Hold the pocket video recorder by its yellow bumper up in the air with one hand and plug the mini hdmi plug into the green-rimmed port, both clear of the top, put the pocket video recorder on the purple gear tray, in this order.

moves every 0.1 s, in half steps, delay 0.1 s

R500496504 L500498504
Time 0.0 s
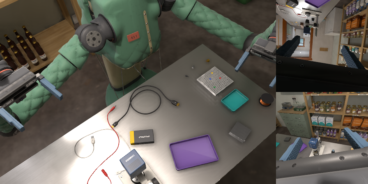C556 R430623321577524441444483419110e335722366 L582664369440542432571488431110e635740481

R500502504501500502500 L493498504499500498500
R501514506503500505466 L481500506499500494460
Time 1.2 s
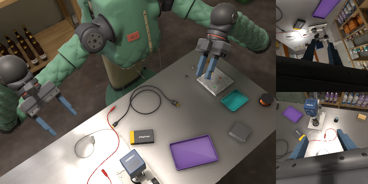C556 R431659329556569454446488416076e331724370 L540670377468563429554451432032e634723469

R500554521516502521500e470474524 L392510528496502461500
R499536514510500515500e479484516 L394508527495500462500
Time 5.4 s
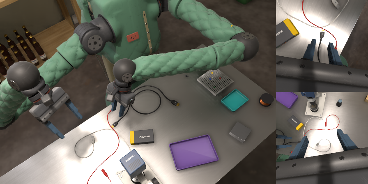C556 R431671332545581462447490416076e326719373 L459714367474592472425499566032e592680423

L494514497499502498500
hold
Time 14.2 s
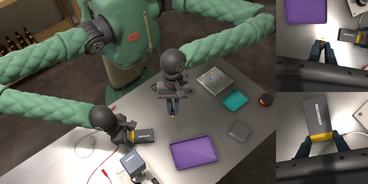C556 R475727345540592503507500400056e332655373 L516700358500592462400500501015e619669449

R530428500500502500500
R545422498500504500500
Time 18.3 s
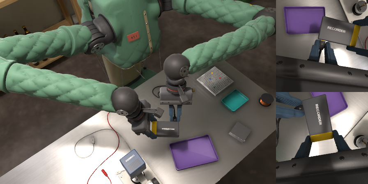C556 R498701342539592497495499400056e356622372 L518700350498589455400500505015e619671448

hold
hold
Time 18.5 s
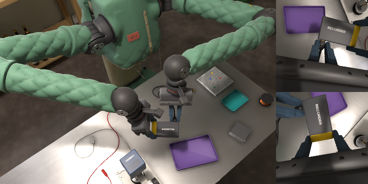C556 R498701342539592497495499400056e356622372 L518700350498591459400500504015e618671447

L500498496
hold
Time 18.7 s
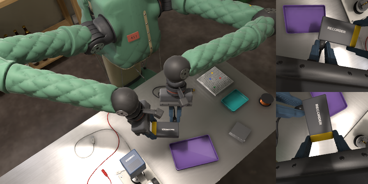C556 R498701342539592497495499400056e356622372 L518700350498591460400500505015e618671447

hold
hold
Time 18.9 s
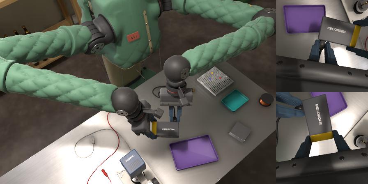C556 R498701342539592497495499400056e356622372 L518700350498591460400500505015e618671447

L499498503498496501500
L500498512500492500500
L498498517502490499500
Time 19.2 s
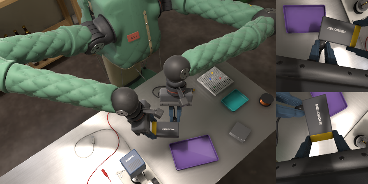C556 R498701342539592497495499400056e356622371 L518700350498592460400500504015e618671447

L498498517503492501500
L499496514
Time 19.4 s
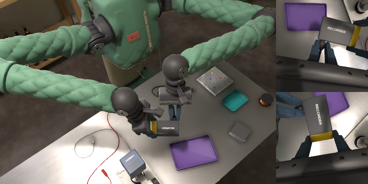C556 R499701343539592499498500400056e356623371 L518700352500592460400500501015e618670447

L500496509
hold
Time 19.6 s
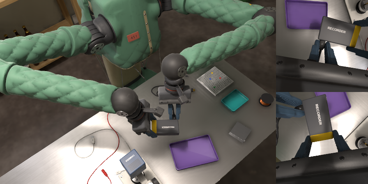C556 R499701343540592501500500400056e356624370 L517700352500592461400500499015e618670447

hold
L499498503500500500517
L500498500498500501500
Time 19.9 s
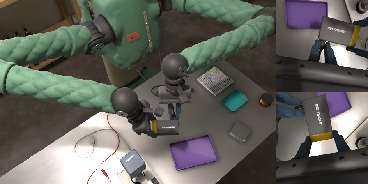C556 R499701343540592501501501400056e356624370 L517700353500592461400500499015e618670447

L500496500
hold
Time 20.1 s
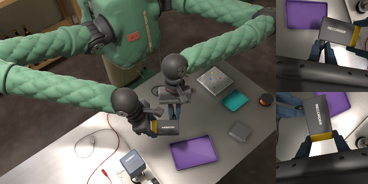C556 R499701343540592500500500400056e356624371 L517700352500592460400499499015e618670447

hold
L499498503
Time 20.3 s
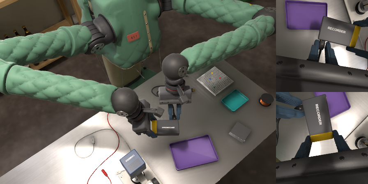C556 R499701343540592500499500400056e356624371 L517700352500592460400499499027e618670447

hold
hold
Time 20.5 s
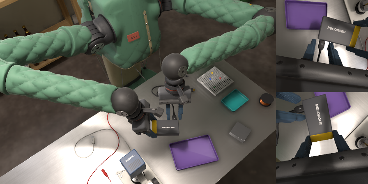C556 R499701343540592500499500400056e356624371 L517700352500592460400499499032e618670447

hold
L501488506
L501476513
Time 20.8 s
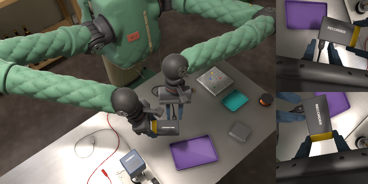C556 R499701343540592500499500400056e356624371 L517700352500592460400499499032e618670447

R501496502 L500462525
R504498500 L500450537
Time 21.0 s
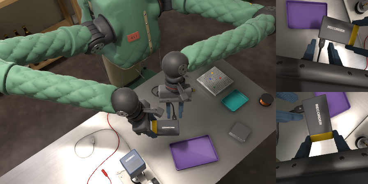C556 R499701343540592500499500400056e356624371 L517697353500592460400499499032e618669447

R516502496 L501438555
R530508488 L501434568
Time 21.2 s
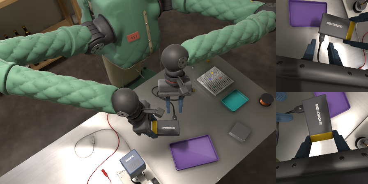C556 R499701342540592500499500400056e356624370 L517692357500592460400499499032e619667449

R547516478499498498500 L502440570
R560524469 L501450564
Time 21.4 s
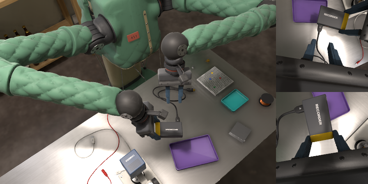C556 R503703341540592500499500400056e360622369 L518685364500591460400499499032e621663452

R573532459502498499500 L500466550
R580536455502496499500 L499476535
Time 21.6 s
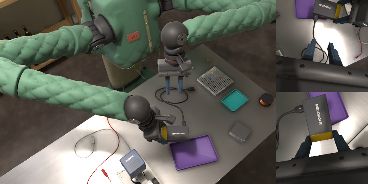C556 R509706337540592500500500400056e367621366 L518681371500592460400499499032e622660455

R576538460e594512450 L499488519
R564542467e583518456
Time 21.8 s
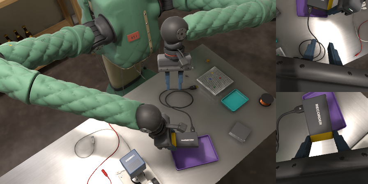C556 R518710332540592502502501400056e376620362 L518679373500592460400499499032e623659457

R546540476e566520463
R531534485
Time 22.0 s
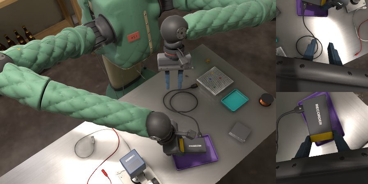C556 R524715329540592502502501400056e384621358 L518679373500592460400499499032e623658457

R518524495
R507516501499498498500
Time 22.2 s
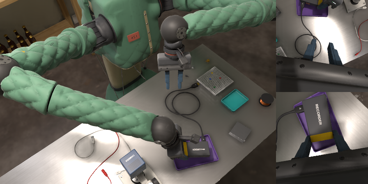C556 R527719327540592502502501400056e389622355 L518679374500592460400499499032e623658457

R501506502
R499500503
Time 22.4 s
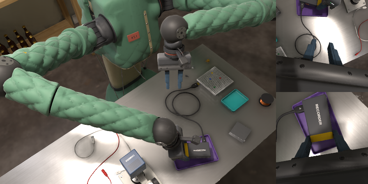C556 R527720327540591502503501400056e390623355 L518679374500592460400499499032e623658457

hold
hold
R499506503
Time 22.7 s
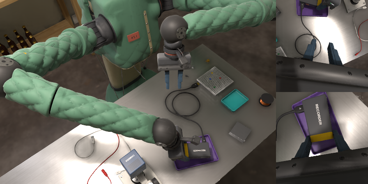C556 R527721327540591502503501400056e390623354 L517679374500592460400499499032e623658457

R500518500
R500530500
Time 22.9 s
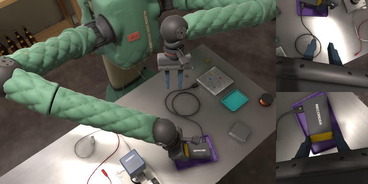C556 R527721327540591502503501400056e391623354 L518679374500592460400499499032e623658457

R500532500
R498526501
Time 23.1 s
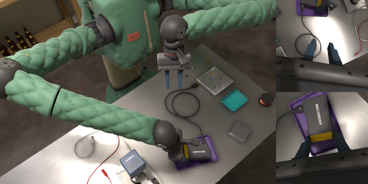C556 R527724327540591502503501400056e392624353 L517679374500592460400499499032e623658457

R499516503498502501510
R499506503498502501509
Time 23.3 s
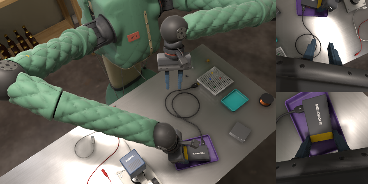C556 R527728326540591502503501400056e392625353 L517679373500592460400499499032e623658457

hold
hold
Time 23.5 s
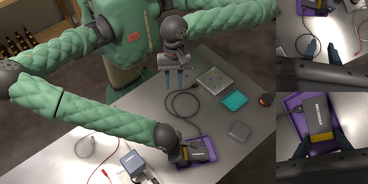C556 R527729327540592501502500400065e393624353 L517679374500592460400499499032e623658457

hold
hold
R502486503
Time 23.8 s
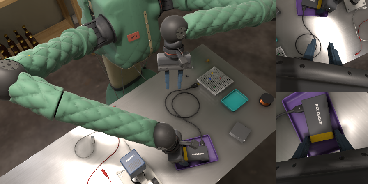C556 R527729326540592501502500400065e393624353 L517679374500592460400499499032e623658457

R500472504
R497452504
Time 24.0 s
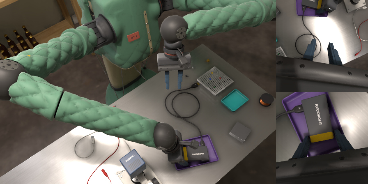C556 R527729326540592501502500400065e393624353 L517679373500592460400499499032e623658457

R492434502
R486420503
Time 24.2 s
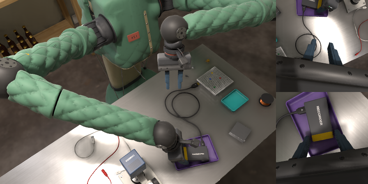C556 R527725327540592501502500400065e392623354 L518679373500592460400499499032e623658457

R481418504500498500500e470504508
R480416504e468504509
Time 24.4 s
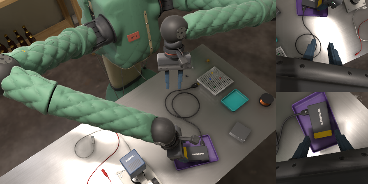C556 R526717327540592501502500400065e389621356 L517679374500592460400499499032e623658457

R481424504
R486442503
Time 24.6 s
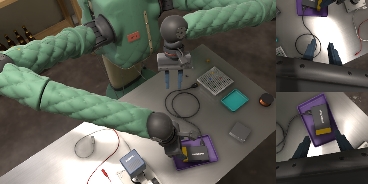C556 R523709327540591501503500400065e384621358 L517679374500592460400499499032e623658457

R493460504
R497480502
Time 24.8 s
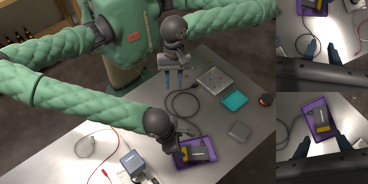C556 R522702327540591501503500400065e381620360 L517679374500592460400499499032e623658457

R499490503
hold
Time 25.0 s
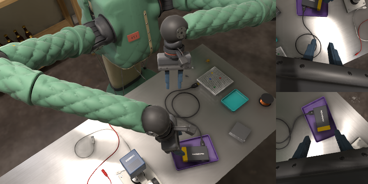C556 R521700327540592501503500400065e381619360 L518679374500592460400499499032e623658457

hold
hold
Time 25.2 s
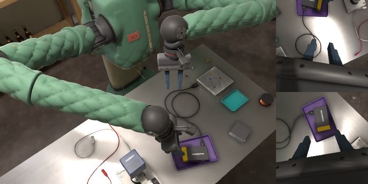C556 R521700327540592501503500400065e380619360 L517679373500592460400499499032e623658457

hold
hold
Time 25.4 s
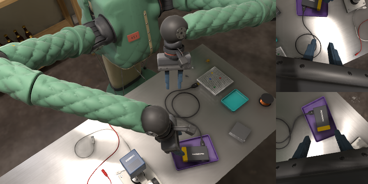C556 R521700327540592501503500400065e380619360 L517679373500592460400499499032e623658457

hold
hold
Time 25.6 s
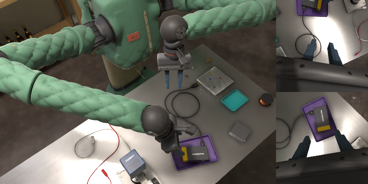C556 R521700327540592501503500400065e380619360 L517679374500592460400499499032e623658457

hold
hold
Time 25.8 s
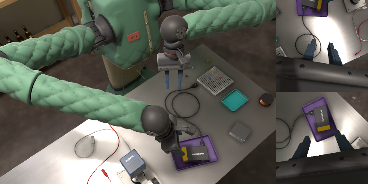C556 R521700327540592501503500400065e380619360 L517679374500592460400499499032e623658457

done
